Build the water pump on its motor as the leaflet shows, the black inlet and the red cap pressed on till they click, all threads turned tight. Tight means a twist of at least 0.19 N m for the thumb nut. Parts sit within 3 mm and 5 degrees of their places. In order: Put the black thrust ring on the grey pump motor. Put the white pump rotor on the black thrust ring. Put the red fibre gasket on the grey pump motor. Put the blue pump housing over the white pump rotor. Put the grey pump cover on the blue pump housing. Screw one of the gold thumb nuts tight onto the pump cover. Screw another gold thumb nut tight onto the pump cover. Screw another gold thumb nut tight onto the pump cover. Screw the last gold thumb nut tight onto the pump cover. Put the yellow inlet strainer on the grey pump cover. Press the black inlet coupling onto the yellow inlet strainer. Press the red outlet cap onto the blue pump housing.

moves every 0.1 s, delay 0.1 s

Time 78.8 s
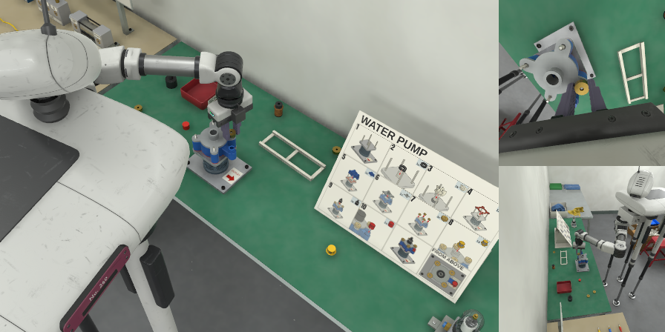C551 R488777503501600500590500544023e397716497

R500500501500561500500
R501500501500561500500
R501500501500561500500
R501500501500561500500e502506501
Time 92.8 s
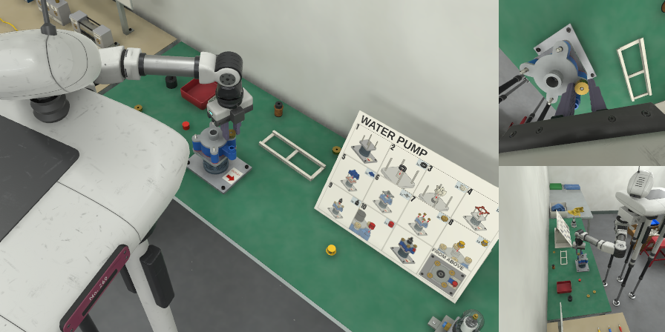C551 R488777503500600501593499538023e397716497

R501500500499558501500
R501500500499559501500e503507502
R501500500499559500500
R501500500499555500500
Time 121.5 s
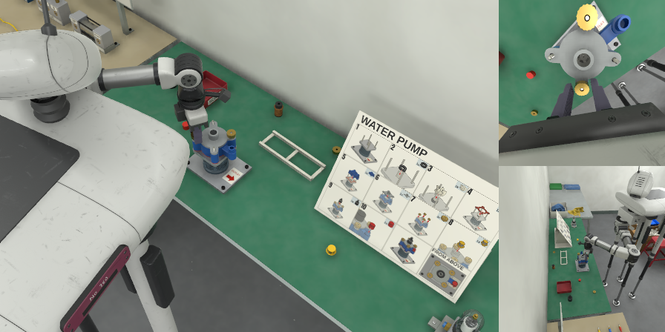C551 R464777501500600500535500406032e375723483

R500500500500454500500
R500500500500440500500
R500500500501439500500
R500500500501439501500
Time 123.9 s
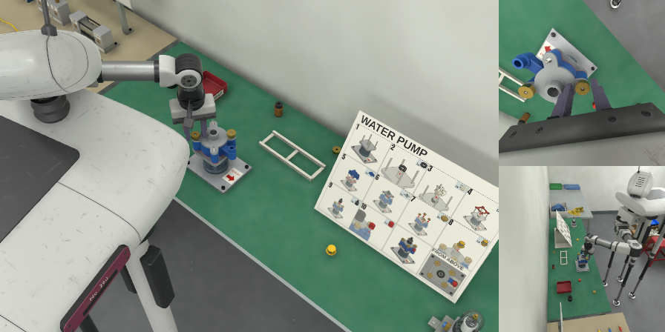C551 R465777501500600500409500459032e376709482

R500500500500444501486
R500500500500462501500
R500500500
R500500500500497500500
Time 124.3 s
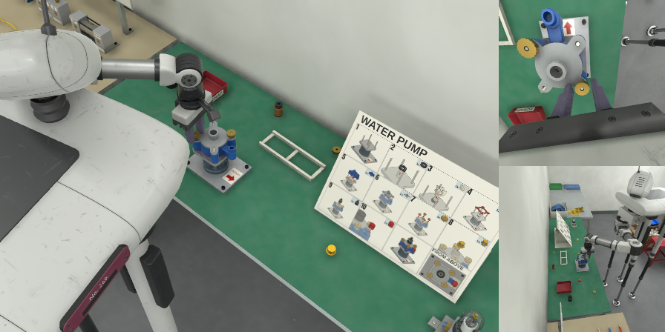C551 R464777501500600500451500413032e377707482

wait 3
R500500500500500500493
R500500500500500500504
hold
hold
R500500500500523499500
R500500500500546499500e498510500
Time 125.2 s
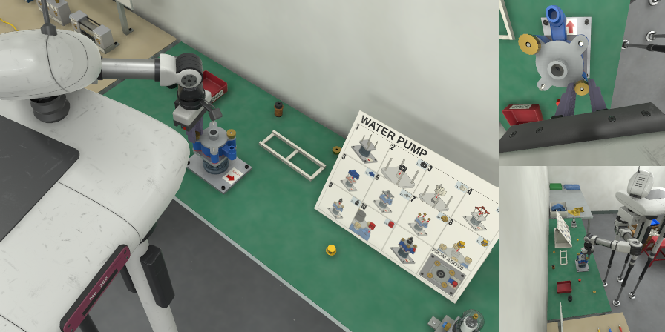C551 R464777501500600500451499413023e376707482

R500500500500560500500
R501500500500560500500
R501500500500561500500
R501500500499561500500e498509501
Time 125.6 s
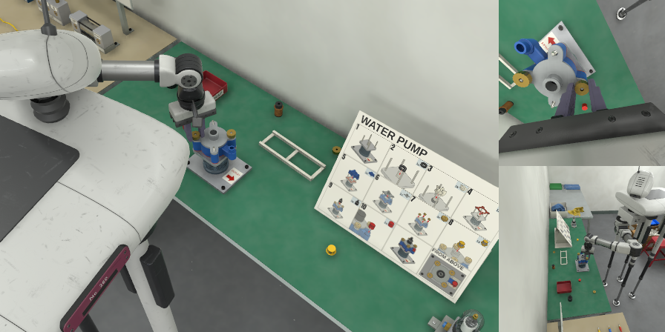C551 R464777501500600500407500464023e376710482

R501500500499561500500
R501499500499561500500
R501499500499561500500
R501499500499561500500
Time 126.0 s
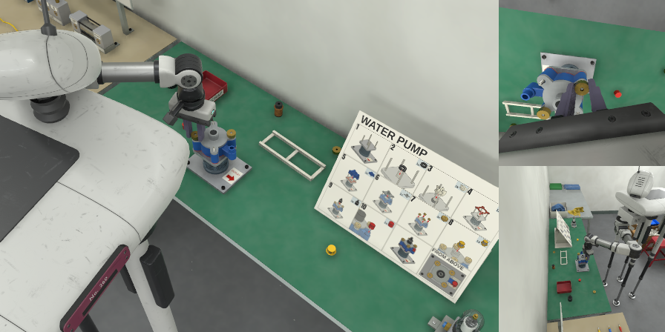C551 R464777501500600500416500554023e376713483

R501499500499561499500e498510500
R501499500499561499500
R501499500499561499500
R501499500499561499500
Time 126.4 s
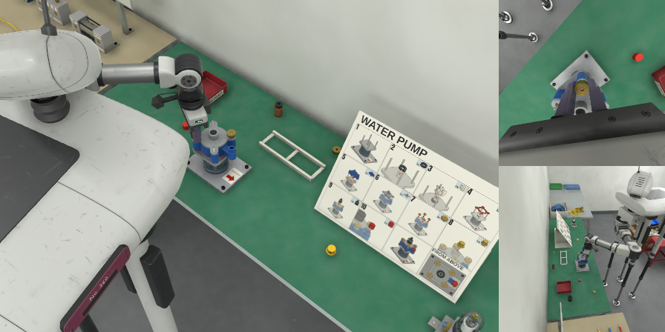C551 R464777501500600500484500599023e375716483

R501499500499561500500
R501499500499560500500
R501499500499560500500e500507501
R501499500499561500500
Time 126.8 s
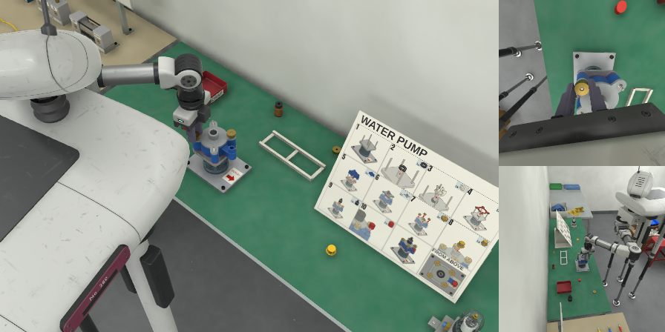C551 R464777501500600501554500584023e375717483

R501499500499561500500
R501499500499561500500
R501499500499561500500
R501499500499561500500e501506501
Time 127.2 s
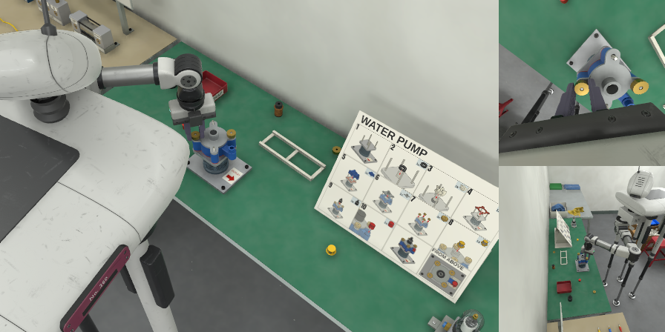C551 R464777501500600501600500507023e375720483

R501499500499561500500
R501499500499561500500
R501499500499561500500
R501499500499557500510
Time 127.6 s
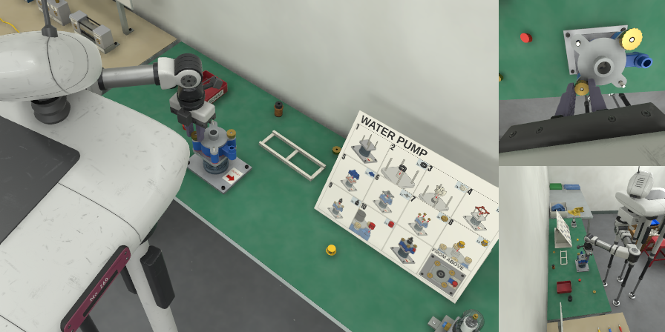C551 R464777501500600500579500438023e375722483

R501499500500538500509
R501499500500516499500
hold
hold
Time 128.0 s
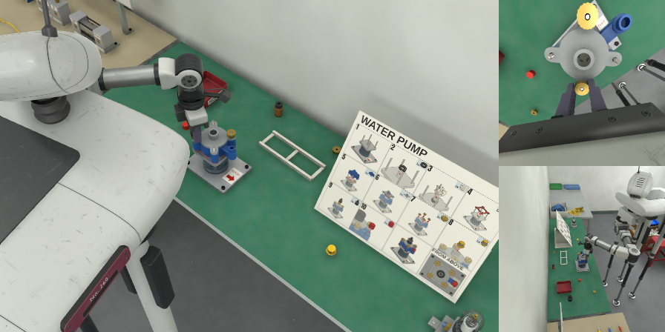C551 R464777501500600500535500406031e375722483

hold
hold
hold
R500500500500477500500
R500500500500454501500e500501501
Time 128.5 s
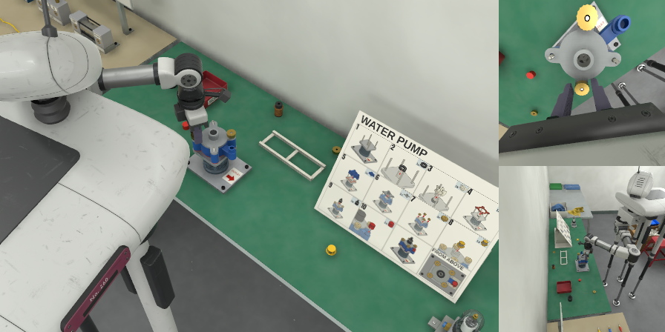C551 R465777501500600500544500410032e375722483

R500500500500441501500
R500500500501441500500
R500501500501440500500
R500500500501440500500
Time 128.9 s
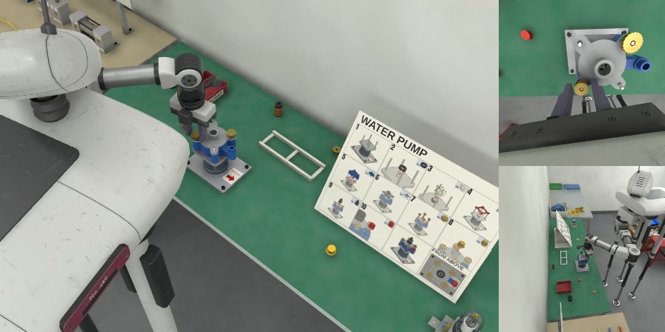C551 R465777501500600500595500470032e375721483

R500500500500440500500
R500500500500440500500
R500500500500440500500
R500500500501440500500
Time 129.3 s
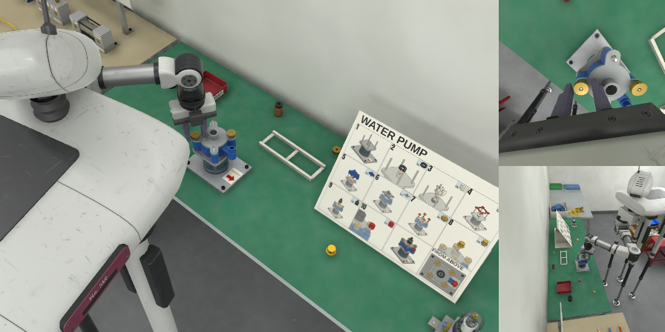C551 R465777501500600500587500550032e376719483

R500500500501440500500
R499500500501440500500
R500500500500440500500
R500500500500440500500e501497500
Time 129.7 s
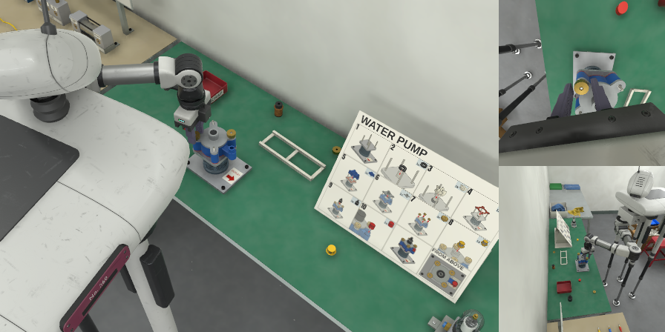C551 R464777501500600500523500597032e375717483

R500500500500440500500
R500499500501441500500
R500499500501441500500
R500500500501440500500
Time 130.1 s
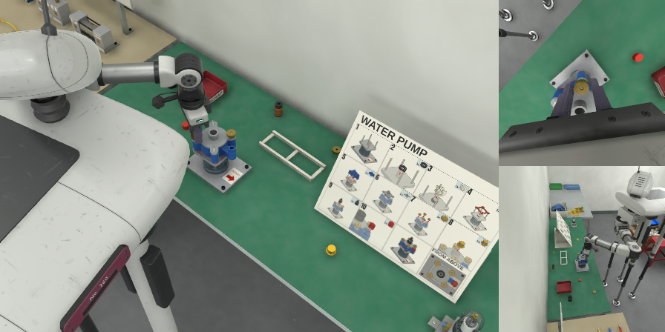C551 R464777501500600500445500583032e376714483

R500500500500440500500e501497500
R500500500500440500500
R500500500500440500500
R500500500501440500500
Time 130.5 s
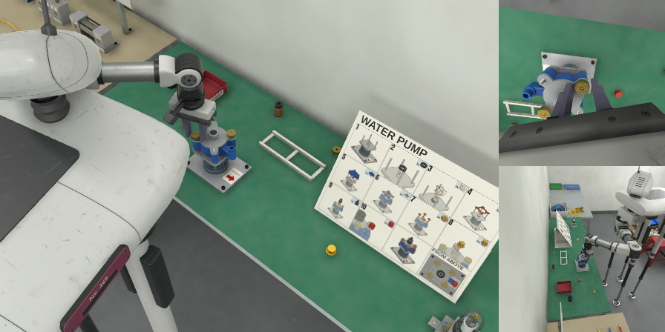C551 R465777501500600500403500526032e376713483

R500500500501440500500
R500500500500440500500
R499500500500440501500
R500500500500440501500e501493500
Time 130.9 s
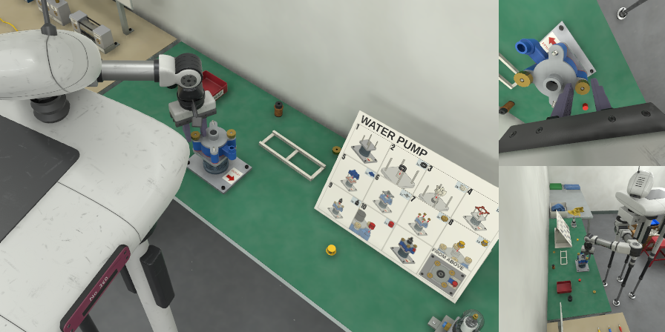C551 R464777501500600500421500438032e376709482

R500500500501440500500
R500500500501444500500
R500500500500463500500
R501500500500484500500
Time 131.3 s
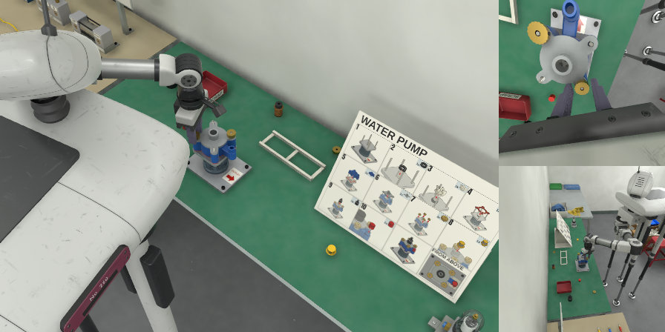C551 R464777501500600500481500402032e377706482

R500500500
R500500500500500500482
hold
R500500500
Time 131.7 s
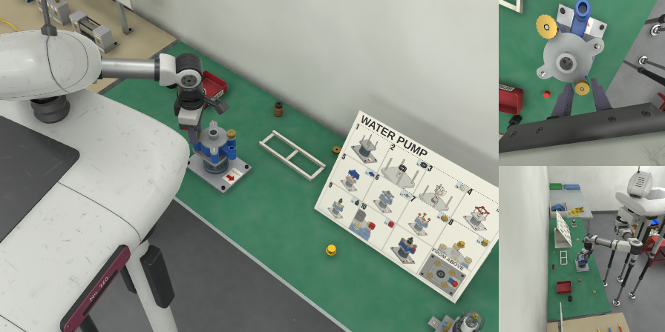C551 R465777501500600500484500401027e377706482

hold
hold
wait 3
R500500500500522500500
R500500500500544500500
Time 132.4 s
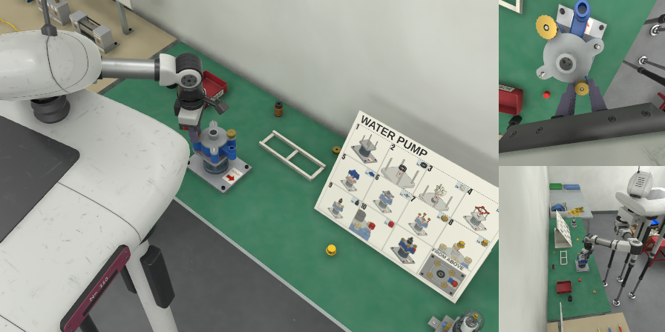C551 R464777501500600500476500403023e377706482

R500500500500557500500e497511501
R500500501499558500500
R500500501499558500500
R500500501499558500500
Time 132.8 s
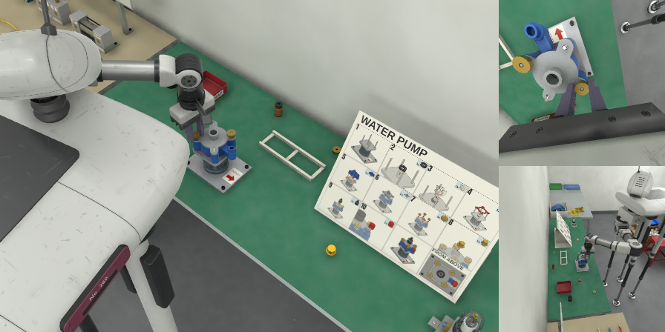C551 R464777501500600500414500449023e376710482

R500500501500557500500
R500500501499557500500e498511501
R501500501499558500500
R501500501499558500500
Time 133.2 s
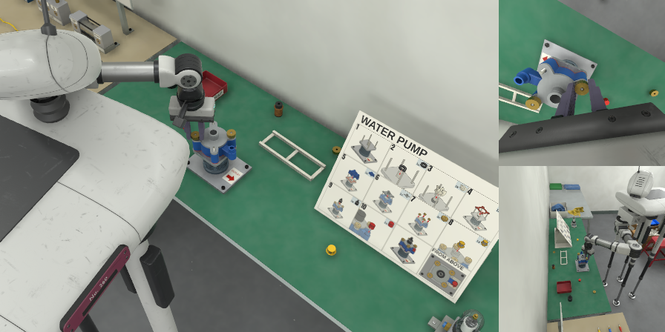C551 R464777501500600500401500515023e376712483

R501500501500558500500
R501500501500558499500
R501500501500558499500
R501500501499557499500e501509501
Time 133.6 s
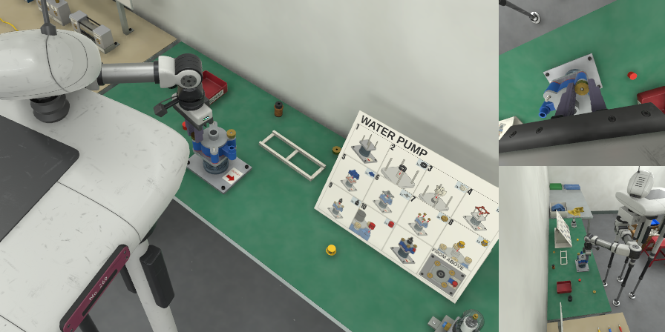C551 R464777501500600500450499587023e375715483

R502500500499557499500
R502499500499558499500
R502499500499558499500
R502499500499558499500
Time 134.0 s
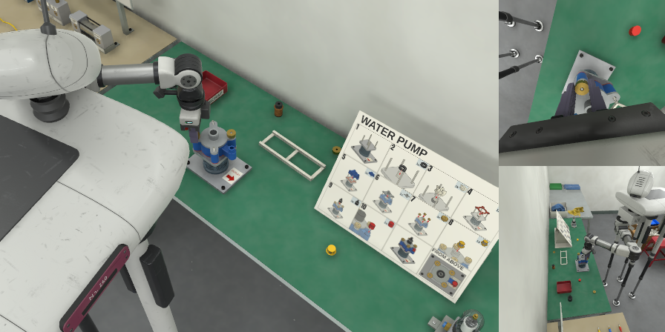C551 R464777501500600501526499596023e375717483

R502499500499558500500
R502499500499558500500e502508502
R502499499498558500500
R501499499498558500500
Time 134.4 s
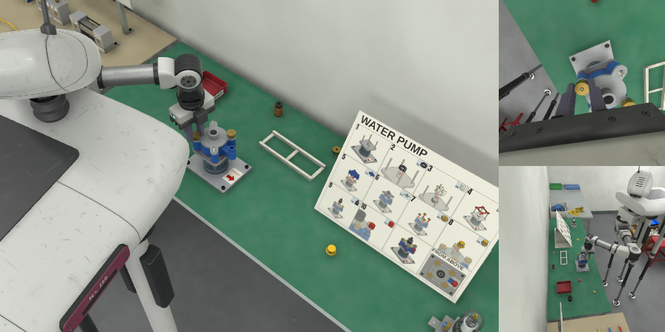C551 R464777502500600501587500549023e375720483

R501499499499558500500
R501499500499558500500
R501499500499558500500
R501499500499555500500e500507501
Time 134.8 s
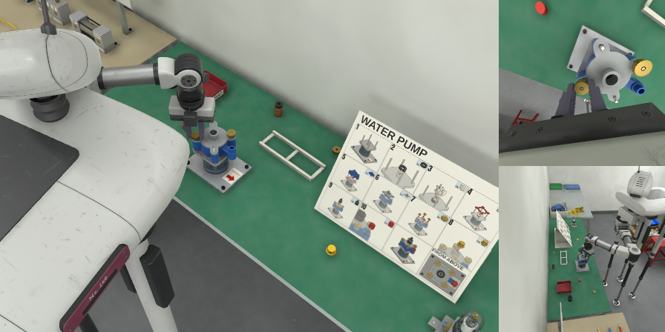C551 R464777501500600500599500483023e375720483

R501500500500538499500
hold
R501500499500504500500
hold
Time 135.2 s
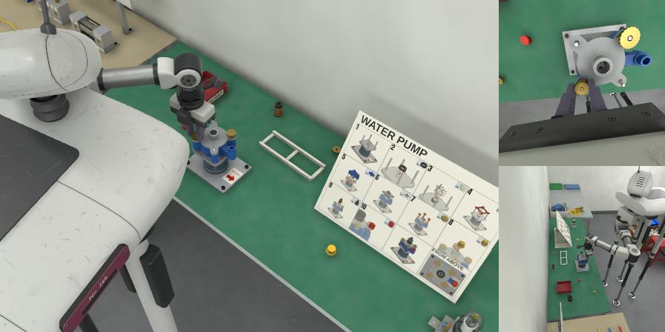C551 R464777501500600500583500444023e375722483

hold
R500500499500514500500
R500500499500529500500
R501500500500538500500
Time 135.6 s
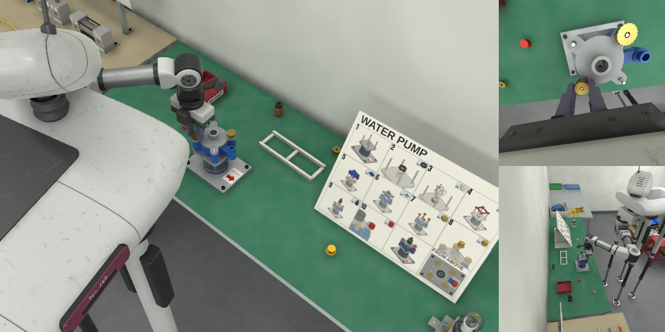C551 R464777501500600500576500435023e375722483

R501500500499537500500
R501500500499525500500
R500500499500511500500
hold
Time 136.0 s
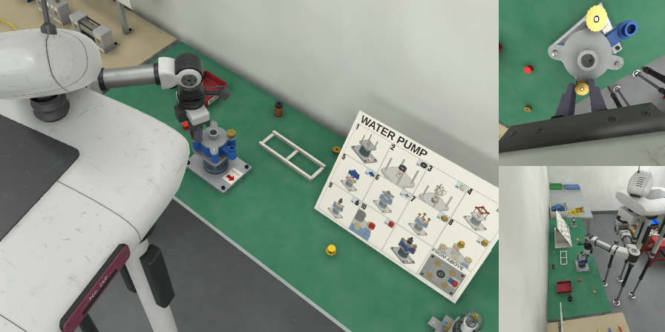C551 R464777501500600500544500410023e376722484

hold
R500500499500500500510
R500500499500500500509
hold
hold
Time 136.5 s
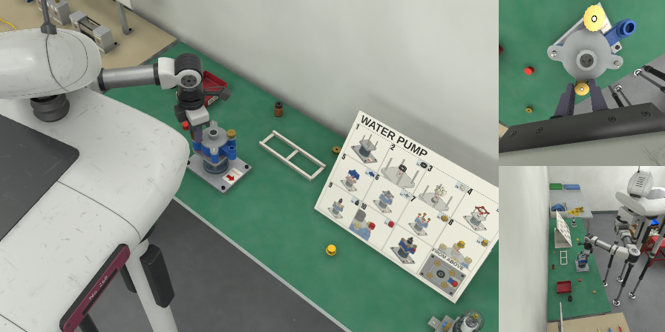C551 R465777501500600500543500410033e375723483

hold
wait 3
R500491501500500500510
R499484502500499500500
R492483506500496500500
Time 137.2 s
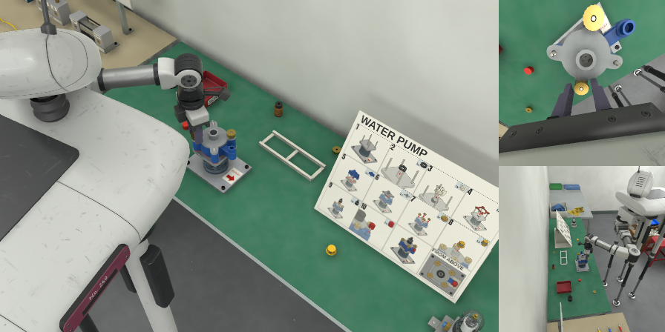C551 R464775501500600500543500410032e375721483

R483489513500490500500
R470494523500481500500
R460497531500473500500
R454502533500468500500
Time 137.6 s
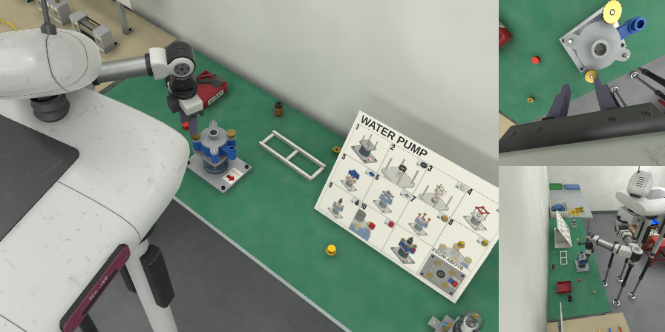C551 R456771508500600500559500419042e369719477

R454508530500466500500
R457516527500465500500e482510479
R461522525500464501500e487513484
R463525525500464501500
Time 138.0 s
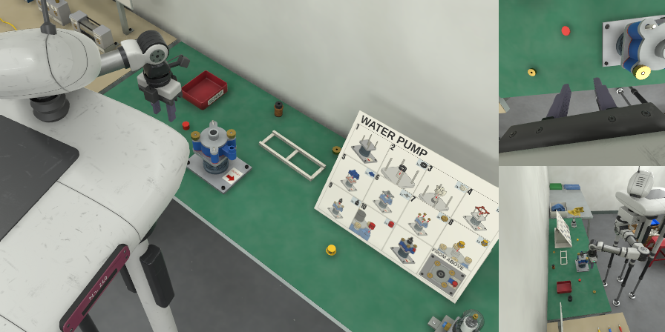C551 R439775520501600500589499455042e362722469

R464526526500464501500
R464525528501465501500
R464527529501465501500
R463528531501467500500
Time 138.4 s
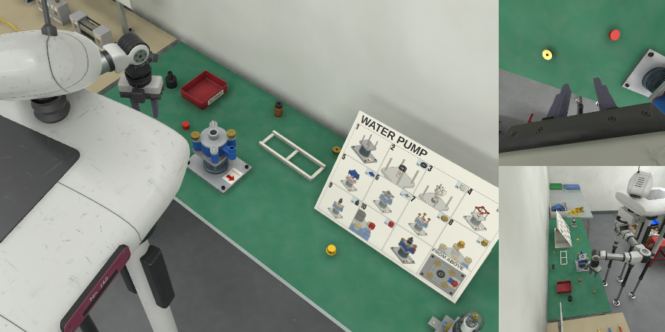C551 R424785531500600500600500503042e360727466

R464529531500469500500
R471526524500477500500
R482520516501486501500
R492511507501494501500
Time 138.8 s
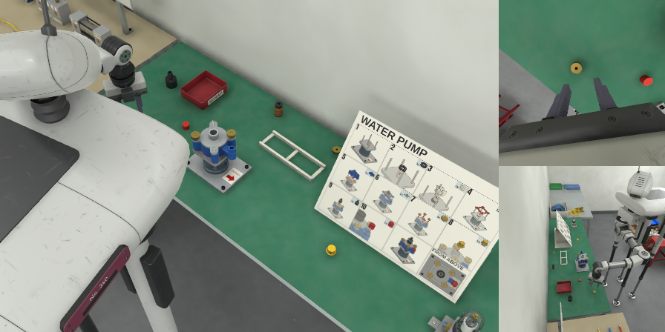C551 R411796542501600499592500540042e361732466

R498504503
hold
R500500500500500500500
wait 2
R500510500
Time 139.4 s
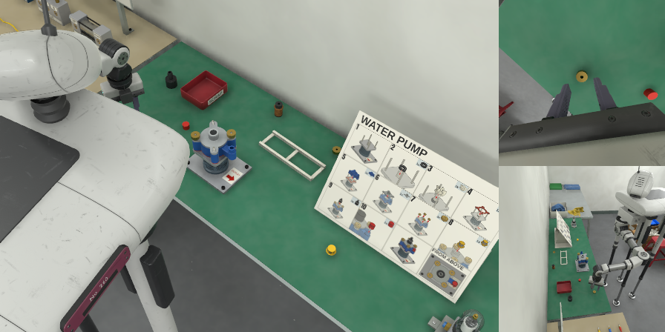C551 R410798543500600500590500544042e361732466

R500520501
R500527500e502517499
R500526500
R500517500
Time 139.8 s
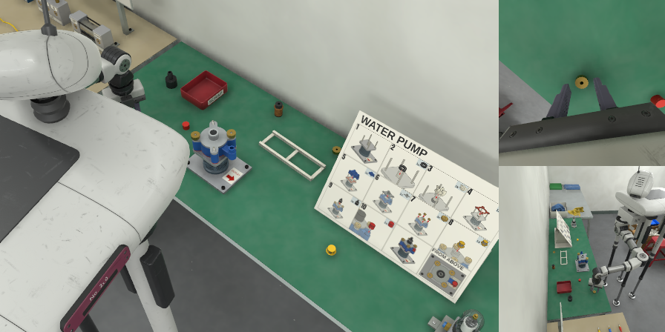C551 R410807543500600500590500543042e362738466

R500508500
hold
hold
hold
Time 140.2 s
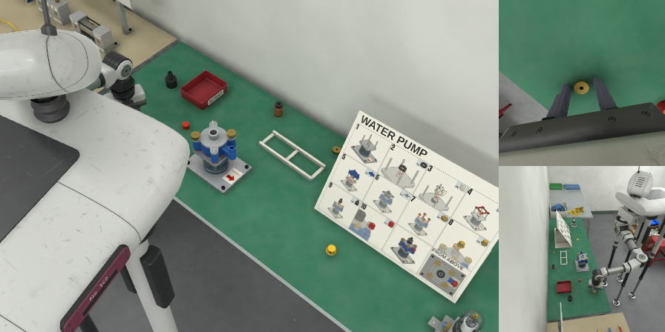C551 R410809543500600500590500543042e362739467

R500500500500500500476
hold
hold
hold
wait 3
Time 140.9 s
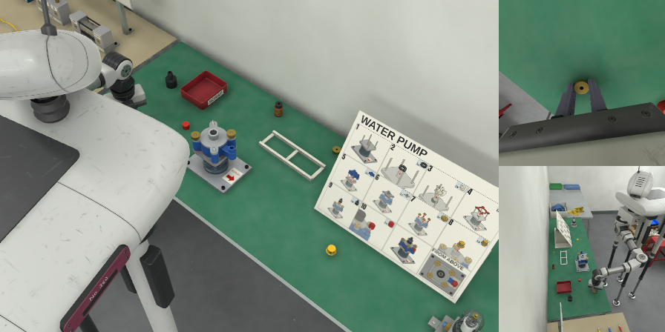C551 R410809543500600500590500543023e362739467

hold
R500500500500500500494
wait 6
R500489500500498500500
R501475500500494500500
R505458499500486500500
R511449497500477500500
R519448493500470500500
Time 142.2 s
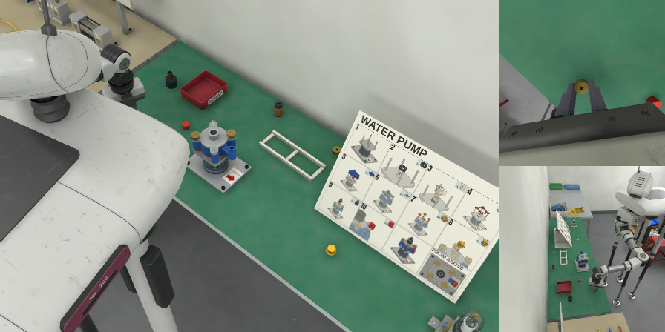C551 R410800543500600500586500551023e361734467

R527453490500467500500
R534463486500466500500
R538471484500466501500e507490510
R541480481500466501500
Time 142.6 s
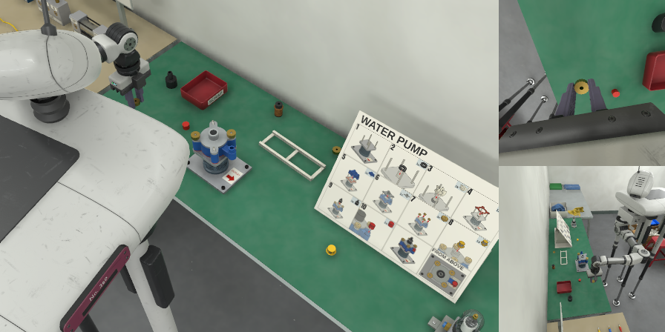C551 R420781539500600500556500583023e362725469

R541485481500466500500
R542490480500466500500
R542490481501466500500
R544490480501466500500
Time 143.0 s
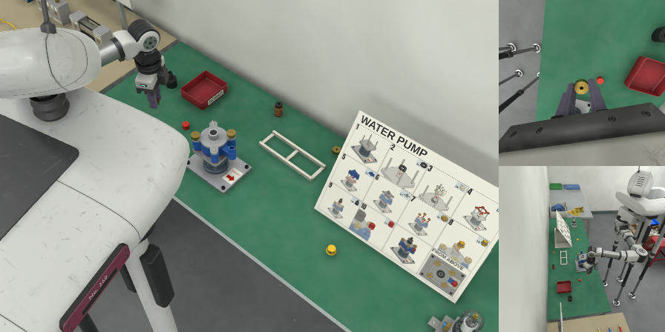C551 R439774530500600500508500600023e368722476

R545491480500465500500
R547492480500465500500
R550493479500466500500
R551495479501469500500
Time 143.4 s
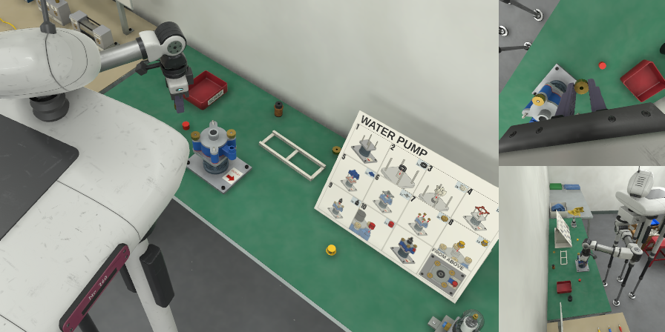C551 R457771522499600500461500592023e377719484

R548498480501473499500
R536502485500480499500
R523505491500487500500
R510504496500494500500
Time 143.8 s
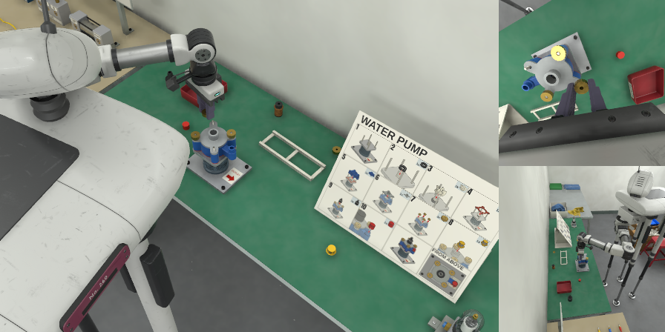C551 R474770515500600500433500575023e387717492

R504502499
R500500500
hold
hold
R500502500
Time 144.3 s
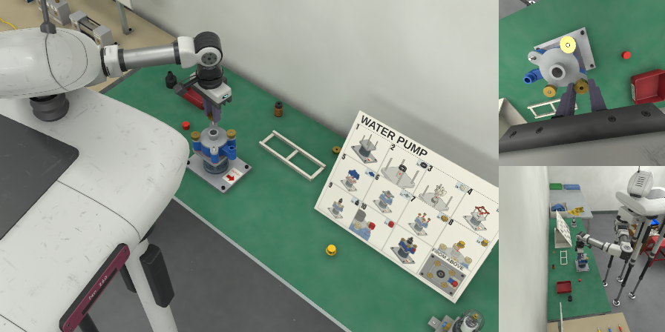C551 R476771514500600500431500572023e387717492

R500505500
R500508500
R500508500
R500508500
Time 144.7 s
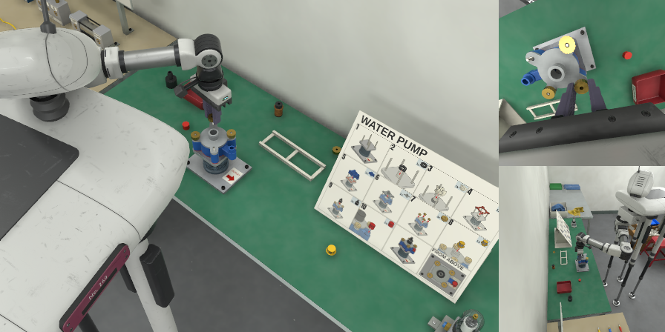C551 R476773514500600500431500572023e387718492

R500507500
R500506500
R500505500
hold
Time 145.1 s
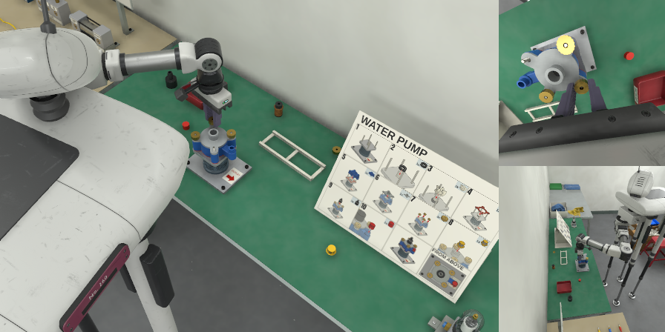C551 R476776514500600500431500572023e387719492

hold
R500503500499521500500
R500503500499543500500
R500503499499556500500e500505500
R500503499499557500500
